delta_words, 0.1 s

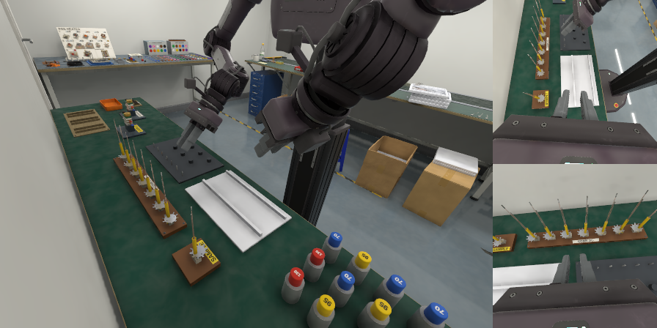R -159 309 561, -52 72 -46, -65 1 76, 18. L 50 184 340, -33 79 52, 84 0 54, 20. Base. Camera 430, 3 54 84, 100 -6 0

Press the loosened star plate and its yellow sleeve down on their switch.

R right 7 up 7 away 10 tipaway 0 open 40 L right 0 tipaway 0 B500500500
